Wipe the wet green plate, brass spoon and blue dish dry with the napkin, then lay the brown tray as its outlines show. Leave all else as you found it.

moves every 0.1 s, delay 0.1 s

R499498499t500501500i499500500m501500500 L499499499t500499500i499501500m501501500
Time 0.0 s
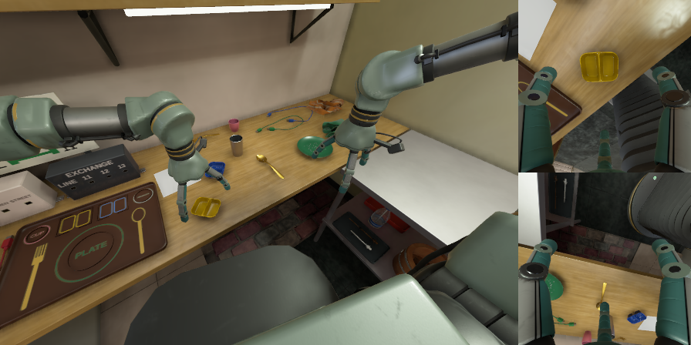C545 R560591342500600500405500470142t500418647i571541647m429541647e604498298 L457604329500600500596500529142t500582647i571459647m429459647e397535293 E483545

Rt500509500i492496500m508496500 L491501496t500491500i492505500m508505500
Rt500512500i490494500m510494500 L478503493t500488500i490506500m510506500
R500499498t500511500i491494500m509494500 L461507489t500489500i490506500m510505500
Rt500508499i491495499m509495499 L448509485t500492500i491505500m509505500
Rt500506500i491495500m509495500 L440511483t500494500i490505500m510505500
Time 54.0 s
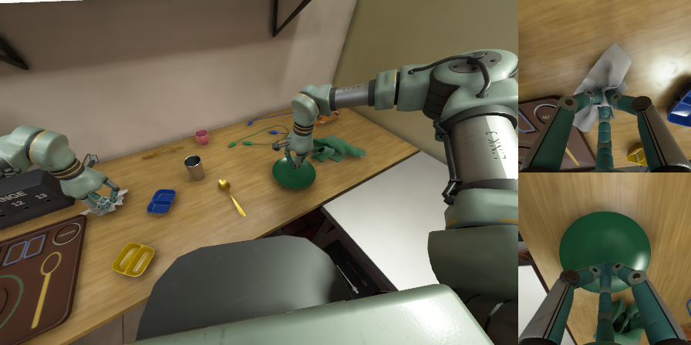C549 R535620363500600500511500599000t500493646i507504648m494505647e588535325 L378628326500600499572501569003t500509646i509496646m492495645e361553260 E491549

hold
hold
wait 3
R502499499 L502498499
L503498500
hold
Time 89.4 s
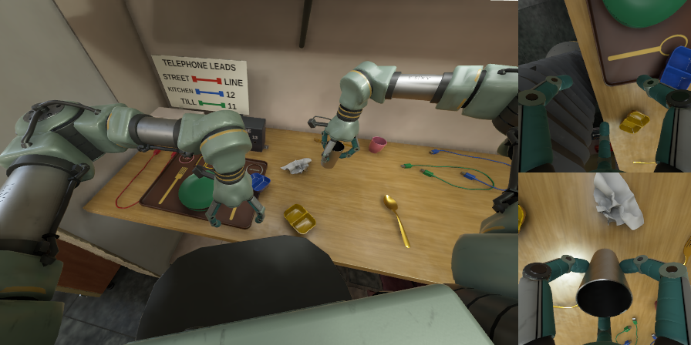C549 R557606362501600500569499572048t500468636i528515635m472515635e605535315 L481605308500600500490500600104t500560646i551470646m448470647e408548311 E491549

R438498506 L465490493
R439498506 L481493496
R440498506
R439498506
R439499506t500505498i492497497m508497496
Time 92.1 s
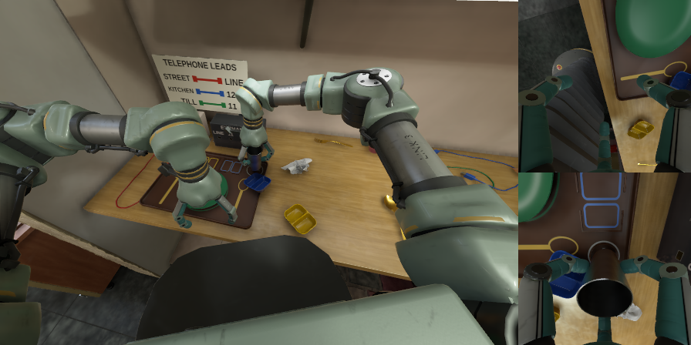C549 R496620369501600500569500572048t500468636i528516635m472516635e555545334 L470602306500600500490500600104t500560646i551470646m448470647e400546306 E491549

R500510499t500504498i492497497m508496497
hold
R501501498
hold
hold
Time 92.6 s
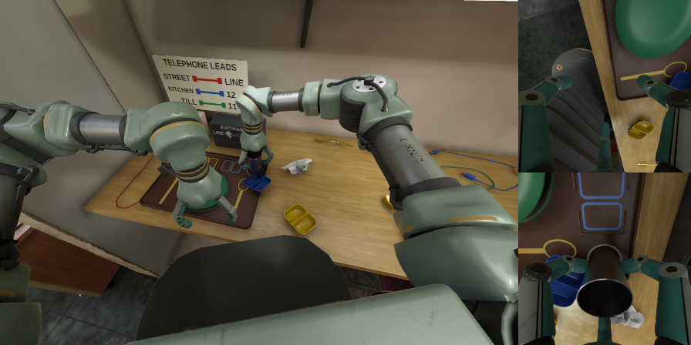C549 R496623369500600500569500572048t500468636i528516635m472516635e555546334 L470602306500600500490500600104t500560646i551470646m448470647e400546306 E491549

hold
Rt500504497i494497497m507497497
Rt500501499i498499499m502499499
Rt500499501i501500501m499500501
Rt500498502i502501503m498501503
Rt500496505i503502505m497502505
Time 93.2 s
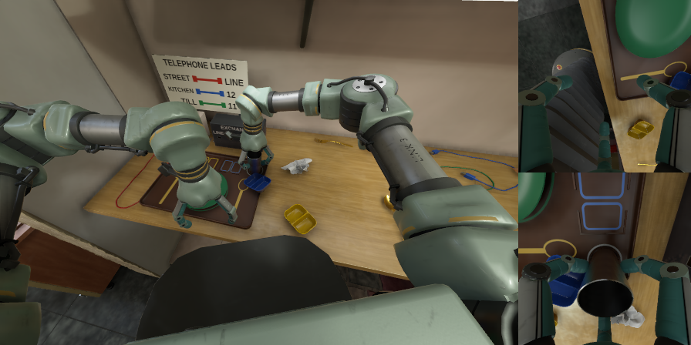C549 R496623369500600500569500572051t500467637i529517636m470517637e555546334 L470602306500600500490500600104t500560646i551470646m448470647e400546306 E491549

Rt500495506i503502506m497502506
Rt500494507i505503507m495503507
Rt500495505i505503505m496503505
Rt500497502
Rm499501501
hold
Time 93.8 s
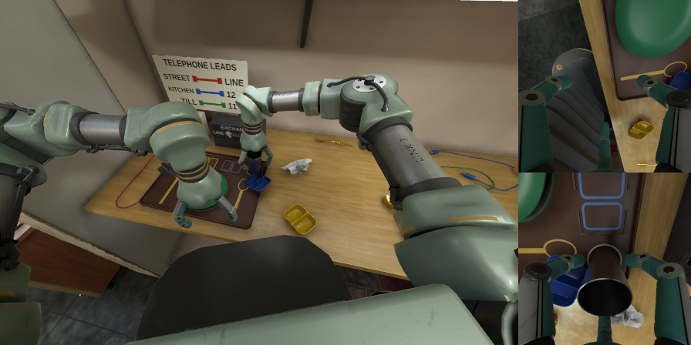C549 R496623369500600500569500572067t500459645i536521645m464521645e555546334 L470602306500600500490500600104t500560646i551470646m448470647e400546306 E491549

Rt500498500
hold
hold
R500485499 L506502510500506498500
R502470498 L512506520499512496500
R508455496 L518509530498517495500
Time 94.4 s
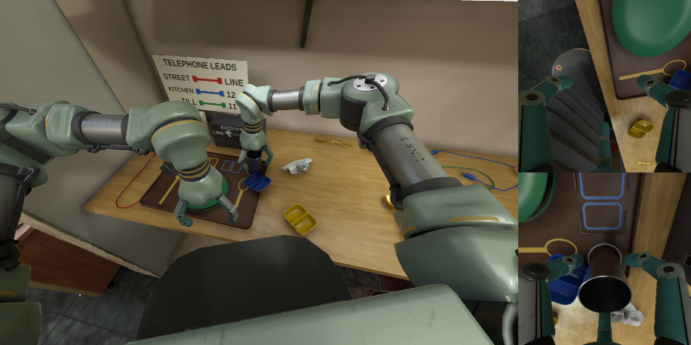C549 R496620369500600500569500572068t500457645i536521645m464521645e555546334 L471603308501600500495500600104t500560646i551470646m448470647e400546306 E491549

R518451491t500504496i497498495m503498495 L520510533498519494500
R534460484500499500500t500508493i490494488m510494488 L522510535499520493500
R548474477500498500500t500512488 L522510535499521493500
R557488473t500511491i491495492m509495492 L522511535499521493500
R559494472499498500500i493496497m507496497 L521511536499521494500
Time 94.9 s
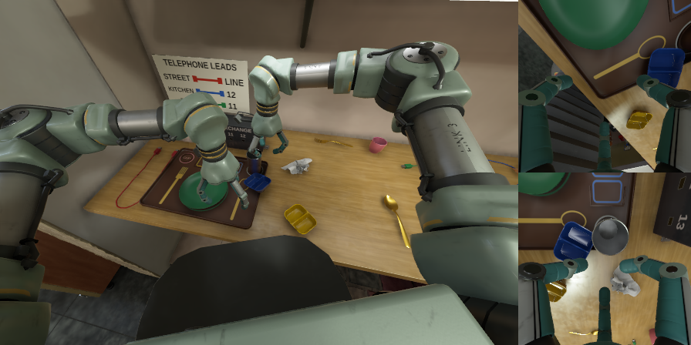C549 R512603362500600501568499573045t500469634i526515633m474515634e574532329 L481609325511599494529503596104t500560646i551470646m448470647e407551310 E491549

R560498472499498500500i495498499m503498499 L521510535499520493500
R559498471t500502500i496498500m504498500 L520510535499520493500
R559499471500498500500t500499502i499500500m501499500 L520511535499520493500
R559499471t500497502i496498499m505497498 L520510535499521493500
R559499472499498500500t500503499i500499500m501499499 L518509531499519494500
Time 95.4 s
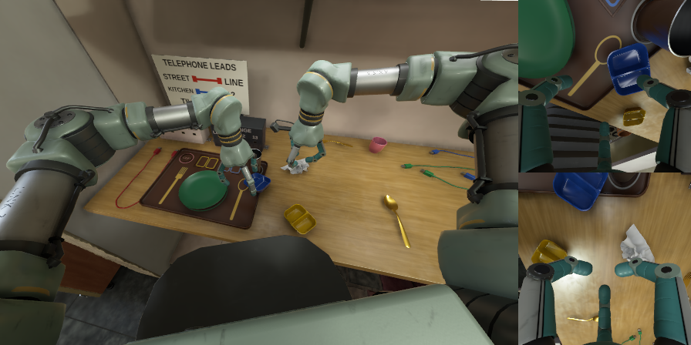C549 R539603349499600501566500575035t500471634i521512632m479512633e601532317 L491614342518597486558501581104t500560646i551470646m448470647e419554315 E491549

R558499472499498499500i498498499m503498499 L515507525500515495500
R558498472t500507497i496497498m504498498 L509504515500509497500
R558498471500498499500t500502500i501501501m499501501
R558498471
R558498471500498500500
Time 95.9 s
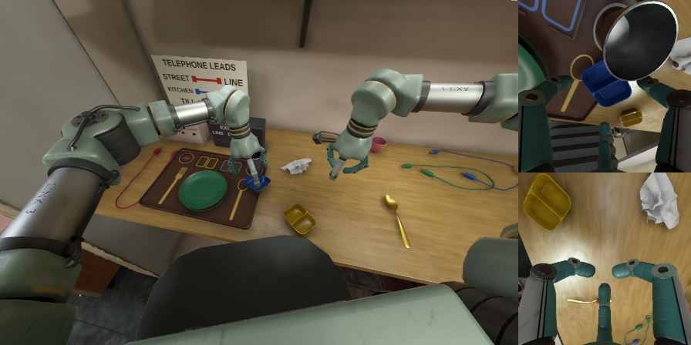C549 R566603336500600501563500577029t500476632i519511632m481511632e624536296 L495616349520596482569499572104t500560646i551470646m448470647e427555317 E491549

R558499472499498499500
R558499472499498499500
R558499472500498499500
R558500472500498499500
R557505472500498499500
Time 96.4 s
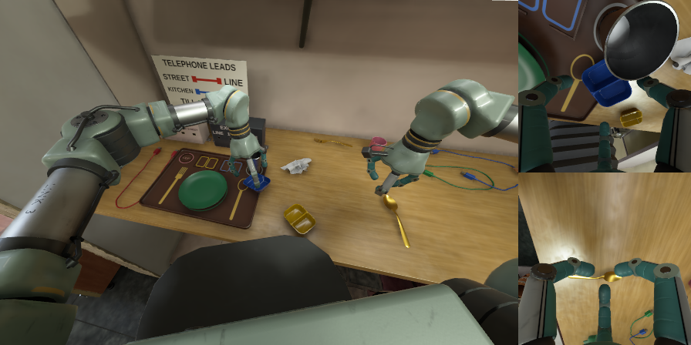C549 R591603325499600501561500579032t500476633i521512633m480512633e638545275 L495616349520596482569499572104t500560646i551470646m448470647e426555317 E491549

R554512474499498499500
R542527480
R528541486
R513543493
R504535497e501500496
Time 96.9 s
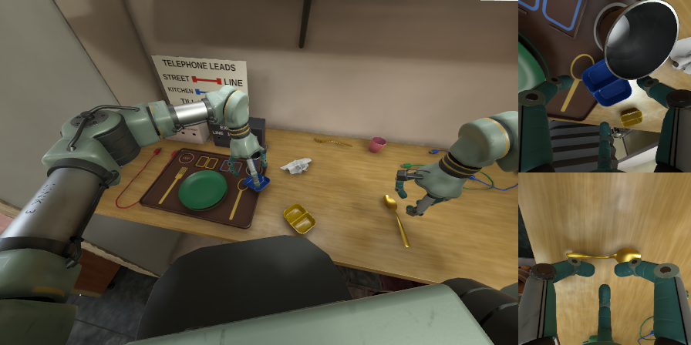C549 R610617316500600500559501580032t500476633i521512633m479512633e643563253 L495616349520596482569499572104t500560646i551470646m448470647e426555317 E491549

R500520499e501495500
hold
hold
hold
hold
hold
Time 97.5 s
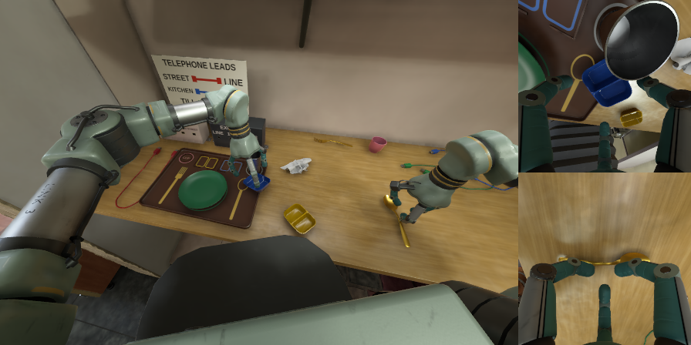C549 R611622316500600500559500580032t500476633i521512633m479512633e643562253 L495616349520596482569499572104t500560646i551470646m448470647e426555317 E491549

hold
hold
R498498499 L498499499
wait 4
L501506497
L503514495501500500500
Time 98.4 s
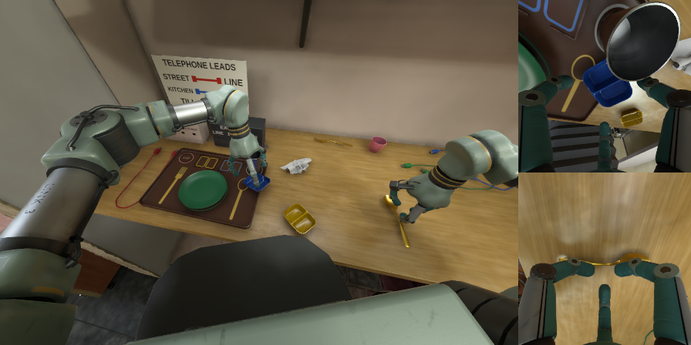C549 R611622316500600500559500580032t500476633i521512633m479512633e643561253 L494616349520596482569499572104t500560646i551470646m448470647e426555317 E491549

L504519494
L503517496
L502514496
L502510497
L501505497
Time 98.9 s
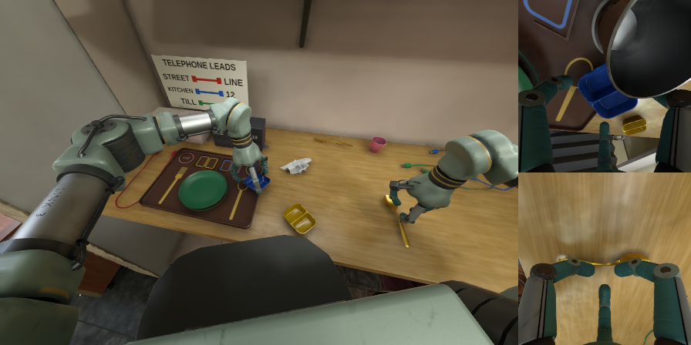C549 R611622316500600500559500580032t500476633i521512633m479512633e643561253 L496624348520597483569498572104t500560646i551470646m448470647e427560317 E491549

hold
hold
Lt500496500i496503500m503502500
L499499499t500488500i490506500m510506500
hold
Lt500499500i496502500m503502500
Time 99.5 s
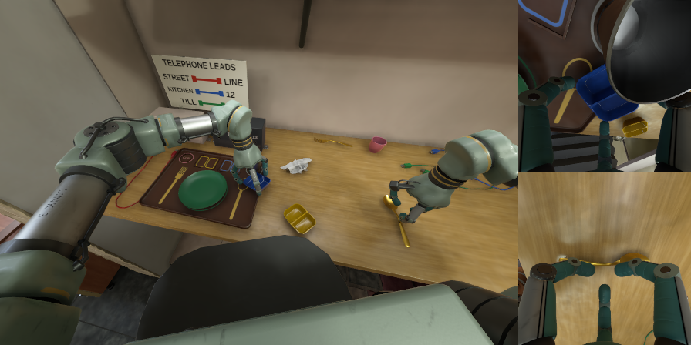C549 R611622316500600500559500580032t500476633i521512633m479512633e643561253 L496625347520597483569498572089t500552647i545474646m454473647e427561317 E491549

Lt500498500i494504500m506503500
Lt500495500i491506500m508505500
Li492505500
Lt500489499i490506499m509506499
Li491506499
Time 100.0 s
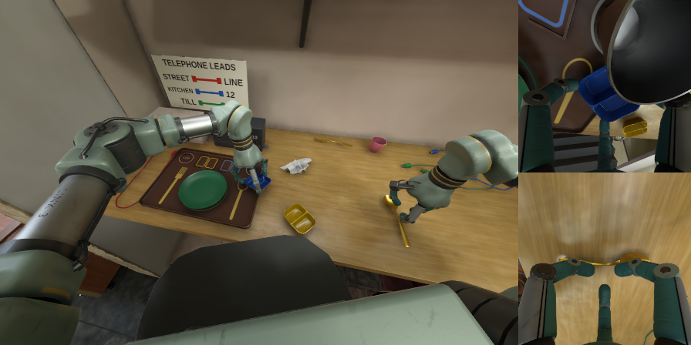C549 R611622316500600500559500580032t500476633i521512633m479512633e643561253 L496625348520597483569498572086t500553647i543475647m456475647e427561317 E491549

hold
Lt500491499i492507499
hold
L499497498
L497490493
L494482489501499501500
L485479488502495503500i492508499m507507499e485491497
L477482490504491506500e480489495
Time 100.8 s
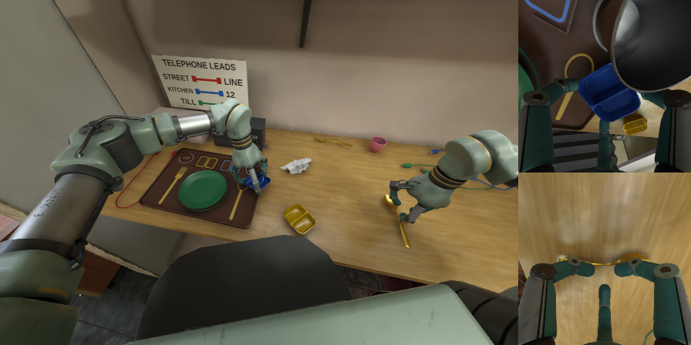C549 R610622316500600500559500580032t500476633i521512633m479512633e643561253 L496623346520597483569498573086t500552646i543475647m457475647e425559317 E491549

L468488493505488509500
L464492496506486510500
L464495501506485511500
L466496505506485511500
L468497512505485509500t500490500i490504499m511505499
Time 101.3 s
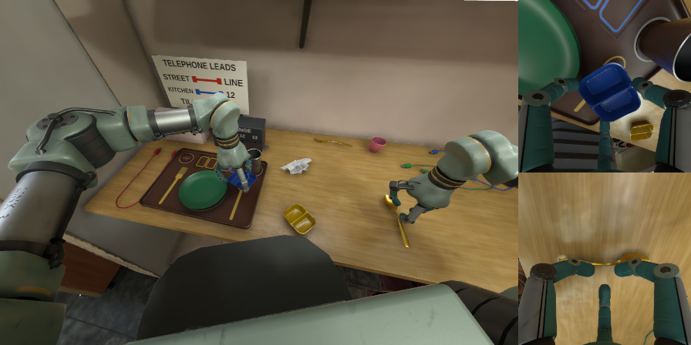C549 R611623316500600500560500580032t500476633i521512633m479512633e643562253 L482618344509599494554500584078t500549646i540478646m459478646e415554314 E491549

L470497521504484507500t500503501i505495501m496496501
L474498533502485504500t500505501
L484499528501489502500
L493500515500495500500
hold
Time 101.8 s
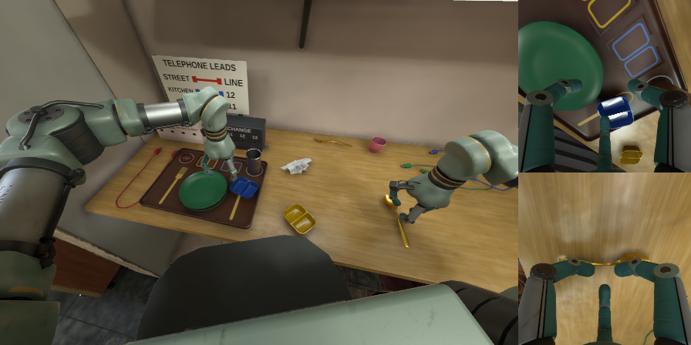C549 R611623316500600500560500580032t500476633i521512633m479512633e643562253 L470617355500600500532500595078t500547647i541477647m459477647e413551313 E491549

hold
L504499496500494500500t500502500i501499500m499499500
L508499494500487500500t500510500i508495500m492495500
L513500492500482500500t500512500i510493500m490494500
L515499491500481500500
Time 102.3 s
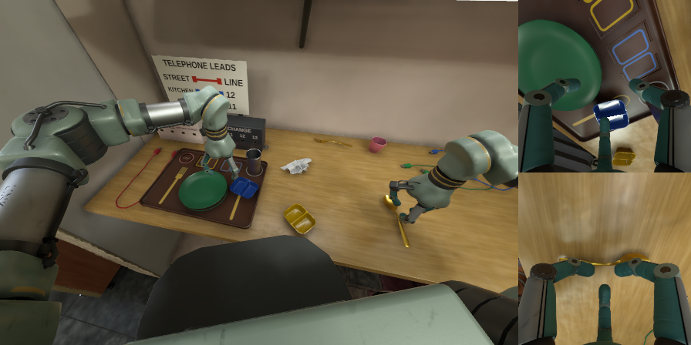C549 R611623316500600500559500580032t500476633i521512633m479512633e643562253 L471618355500600500523500597088t500553647i545474647m455474647e415552314 E491549

L515499491500480500500
L515499490500480500500
L514500490500479500500
L515500490501480500500i501500500
L515499491501480500500
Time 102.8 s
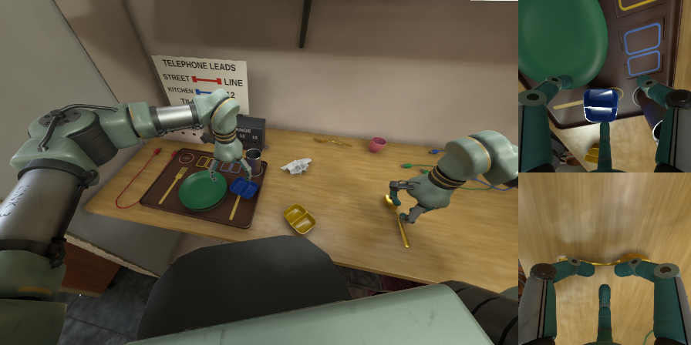C549 R611623316500600500560500580032t500476633i521512633m479512633e643562253 L478618351500600500490500600103t500560647i551470647m449471647e418554315 E491549

L515499491500480500500
L515499491500479500500
L515500491500480500500
L513500492500482500500
L510500492500485500500
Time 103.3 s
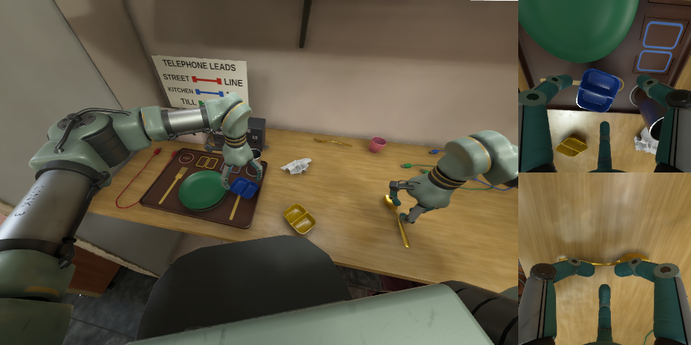C549 R611623316500600500559500580032t500476633i521512633m479512633e643562253 L485618348500600500462500593103t500560647i552470647m449471647e422556316 E491549

L506499495500490499500
hold
hold
L499499499500500500500
hold
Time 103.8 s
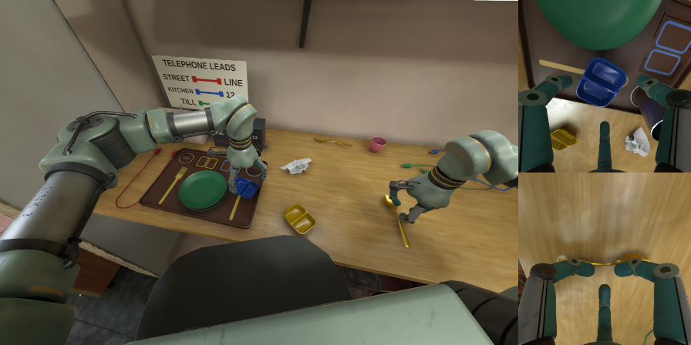C549 R611623316500600500559500580032t500476633i521512633m479512633e643561253 L488618346500600500449500586103t500560647i552470647m448471647e423557317 E491549

L500500498
L499507499
L499515499
L499519499
L499517499
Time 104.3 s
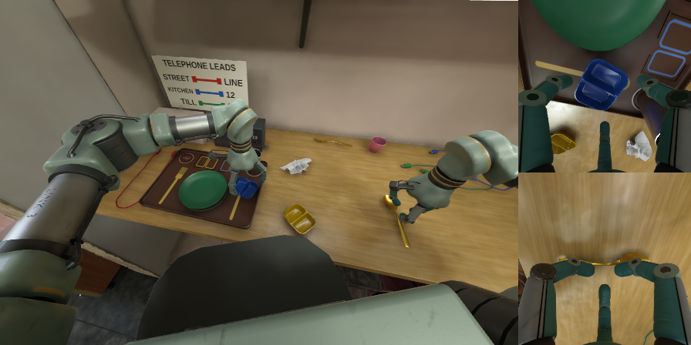C549 R611623316500600500559500580032t500476633i521512633m479512633e643562253 L488623346500600500449500586103t500560647i552470647m448471647e424560317 E491549

L499514499
L499511499
hold
hold
hold
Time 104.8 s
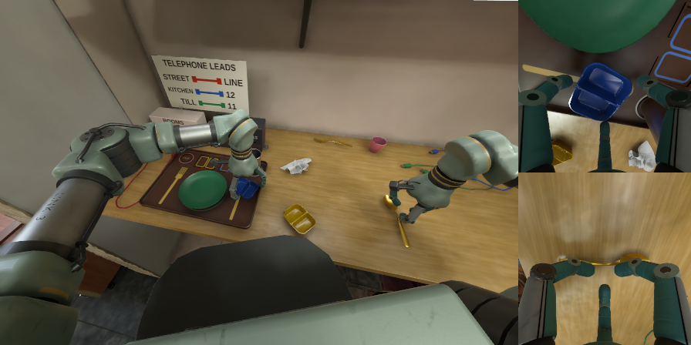C549 R611623316500600500559500580032t500476633i521512633m479512633e643562253 L488628346500600500449500586103t500560647i552470647m448471647e424563316 E491549

Lt500491500i493504500m506503500
Lt500488500i490506500m510505500
hold
L499499498t500502500i499500500m503501500
Lt500501500i496502500m504503500
Lt500499500
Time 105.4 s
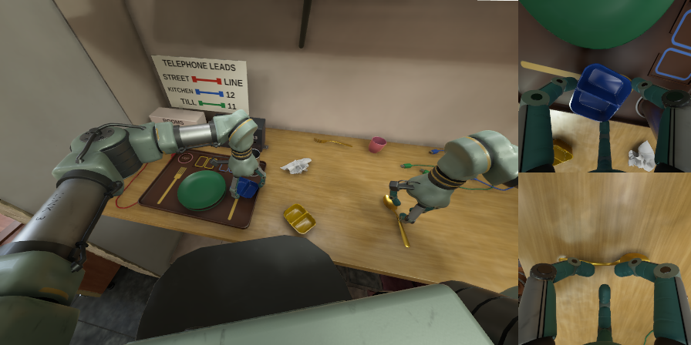C549 R611623316500600500560500580032t500476633i521512633m479512633e643562253 L488628346500600500449500586090t500553647i545474647m453473647e424564316 E491549

Lt500493499i492505499m509505499
Lt500493499i491505499m510505499
Lt500493499m511505499
hold
Lt500495500
hold
Li491505499
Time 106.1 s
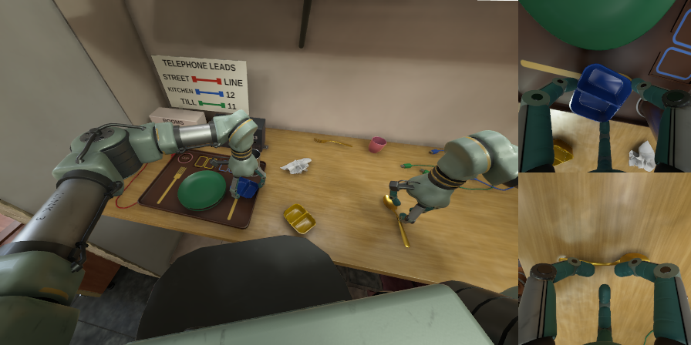C549 R610623316500600500560500580032t500476633i521512633m479512633e643561253 L488628346500600500449500586087t500550646i544474647m454474647e424564316 E491549

hold
hold
hold
hold
hold
L499486500
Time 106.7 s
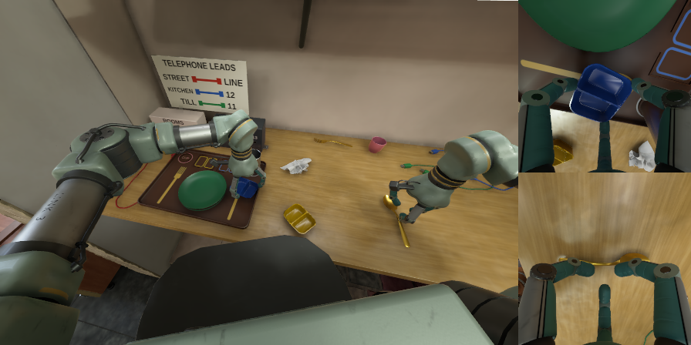C549 R610623316500600500559500580032t500476633i521512633m479512633e643561253 L488628346500600500449500586087t500551647i544474647m454474647e424564316 E491549

L497475501
L487470508501496500500
L476476515500491500500
L465485524500487500500
L461492529500486500500
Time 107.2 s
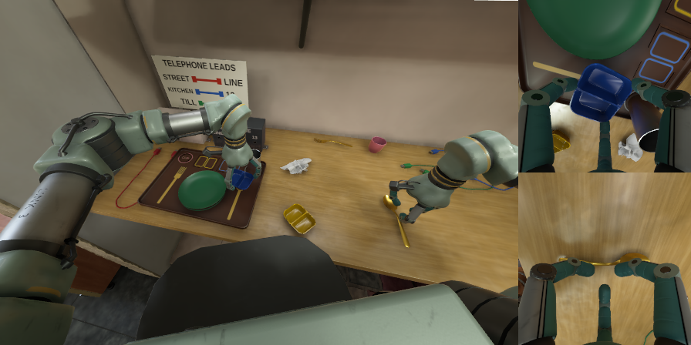C549 R610623316500600500559500580032t500476633i521512633m479512633e643562253 L481618351500600500441500581086t500551647i544475647m455474647e419557316 E491549

L462497535500485500500
L468498540500486500500
L482500545500490500500
L496503546
L504510536
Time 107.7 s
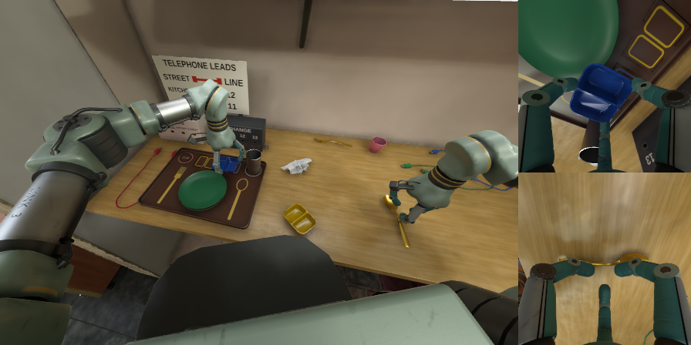C549 R611623316500600500559500580032t500476633i521512633m479512633e644562253 L470618370500600499428501569086t500551647i544475647m455474647e424556317 E491549

L506515523
L504512510
hold
hold
L499499498501500500500
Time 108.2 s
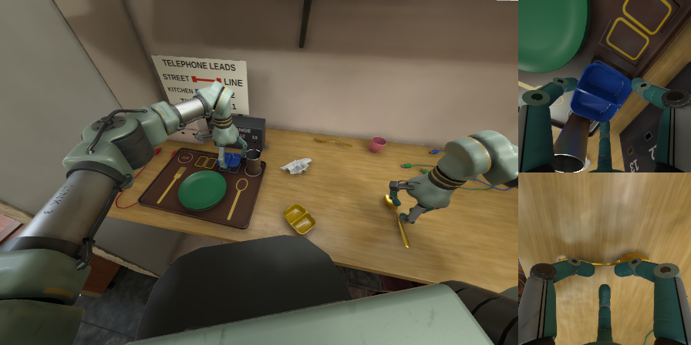C549 R610623315500600500559500580032t500476633i521512633m479512633e643562253 L471623377500600499428500569086t500551647i544475647m455474647e432559318 E491549

hold
hold
L500505498500503500500
L499511497500505500500
L499513497
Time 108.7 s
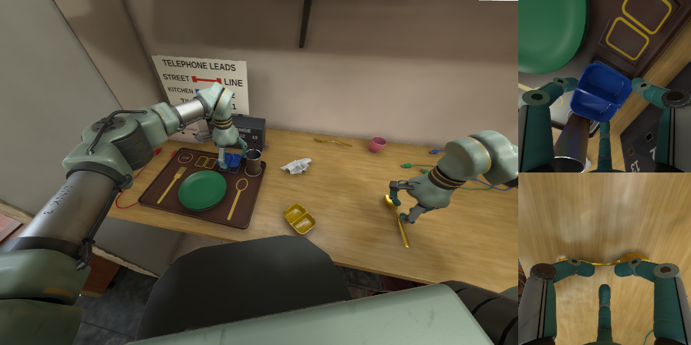C549 R611623316500600500560500580032t500476633i521512633m479512633e643562253 L471625377500600500430500571086t500551647i544475647m455474647e431560318 E491549

L499510498
hold
hold
L499499499i491503499m510503499
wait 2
Lt500496500i493503500m507503500
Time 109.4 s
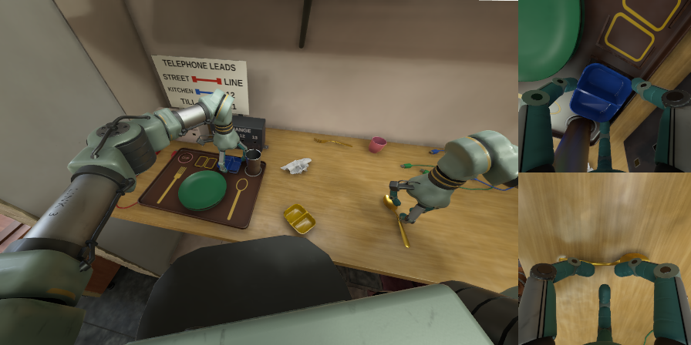C549 R611623316500600500559500580032t500476633i521512633m479512633e643562253 L471628376500600500431500572086t500550647i545474646m455474647e431562318 E491549

Lt500499500i497501500m502501500
Lt500501500i501500500m499500500
Lt500503500i502499500m498499500
Lt500504500i503499500m497498500
Lt500505500i503498500m496498500
Lt500506500i505497500m495497500
Li504498500m497498500
hold
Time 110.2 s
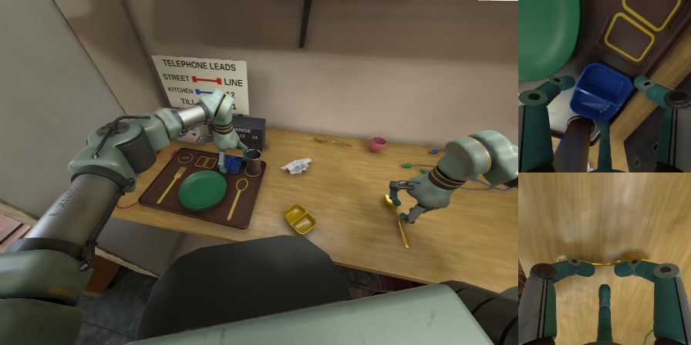C549 R611623316500600500559500580032t500476633i521512633m479512633e643562253 L471628376500600500431500572099t500557647i550472647m450471647e432562318 E491549

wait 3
L499485498
L499469498
L500451498
L504444495500501500500
L515450484500506500500e500473498
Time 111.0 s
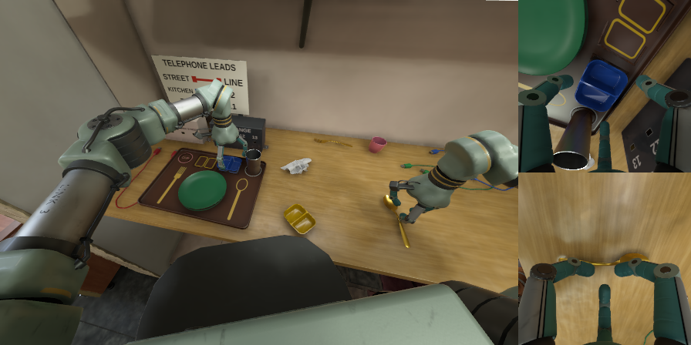C549 R611623315500600500559500580032t500476633i521512633m479512633e643562253 L471619376500600500431500572101t500559647i551471647m449471647e431556318 E491549

L528463471500511500500t500501500i501499500m499499500
L539478460500513500500
L543488456500512500500
L545495454500512500500
L546498454499513500500
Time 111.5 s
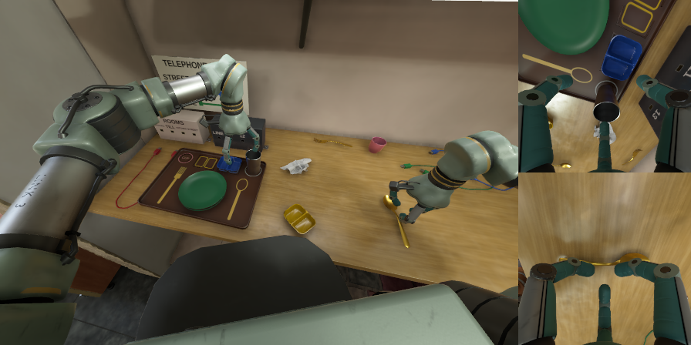C549 R611623316500600500560500580032t500476633i521512633m479512633e643562253 L484604364500600501442499581103t500560647i552470647m449470647e430547318 E491549

L546499454499514499500
L545499454499514499500
L545499454500514499500
L545498454500514500500
L546499454500514500500
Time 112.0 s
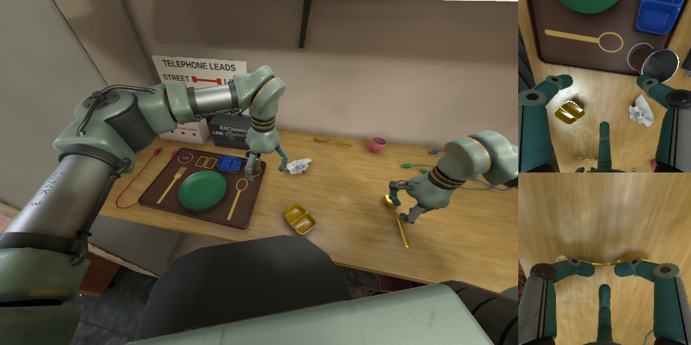C549 R610623316500600500560500580032t500476633i521512633m479512633e643561253 L507604341500600501463500593103t500560647i552470647m448470647e442547319 E491549

L546499454500513500500
L545503455500513500500e541507498
Re500499502 L543508456500513500500
L536521462499512499500
L528531472499510499500
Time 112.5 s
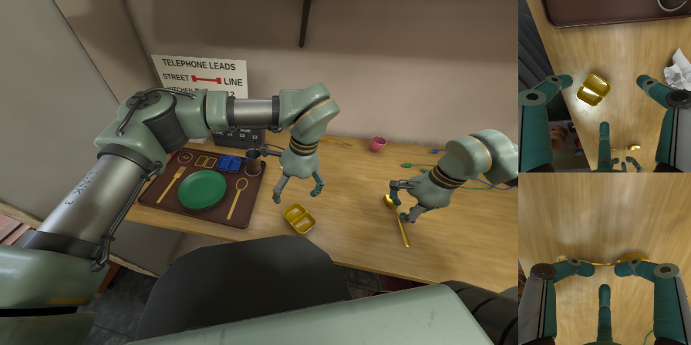C549 R610622316500600500559500580032t500476633i521512633m479512633e643561253 L526604323499600501481499598103t500560647i552470647m448470647e456547318 E491549

L515537484
L506533493
L500519498
L499508499
hold
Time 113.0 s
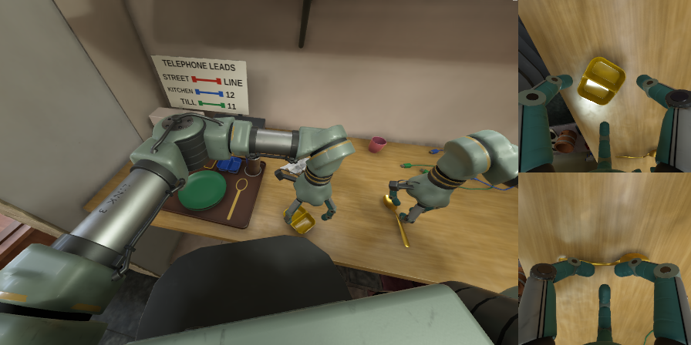C549 R610623316500600500559500580032t500476633i521512633m479512633e643561254 L534619315500600500490500600103t500560647i552470647m448470647e463558317 E491549

hold
hold
L499507499
L498515499
L498520499
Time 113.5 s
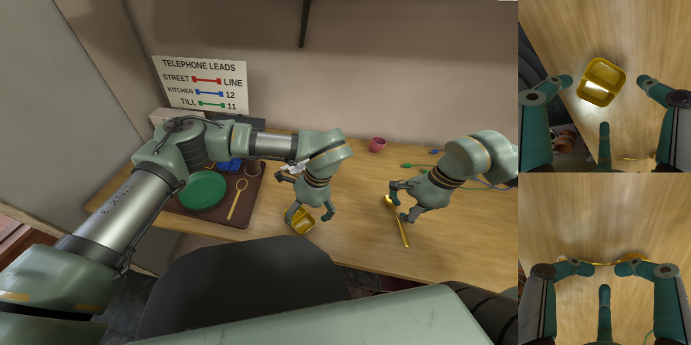C549 R610623316500600500559500580032t500476633i521512633m479512633e643561254 L534621315500600500490500599103t500560647i552470647m448470647e463558318 E491549

L499518499
L499514499
L500510499
L500505499
hold
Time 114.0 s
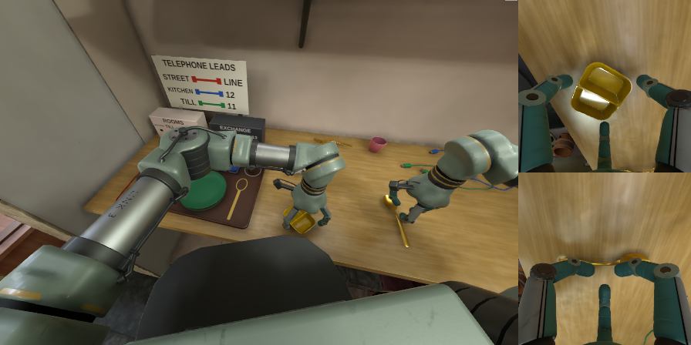C549 R610623316500600500559500580032t500476633i521512633m479512633e643561254 L534628316500600500490500599103t500560647i552470647m448470647e463564317 E491549

hold
Lt500495500i496502500m503502500
Lt500488500i490506500m510506500
Lt500496500i495502500m504503500
Li498501500
L499499499t500505500i499501500m501501500
